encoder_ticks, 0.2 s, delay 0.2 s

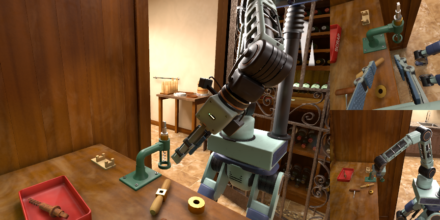R joints -35 19 -8 105 -33 74 -54, 447 51 116, 5 -60 -80, -100 -10 1, 52. Torso joints 340. Base. Camera 821 349 338, -69 -69 -23, -71 71 0
1650,2268,1960,3248,1675,2890,1433,52,340,0,0,2048

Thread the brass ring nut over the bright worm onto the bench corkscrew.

1746,2252,1986,3231,1839,2779,1291,52,340,0,0,2048
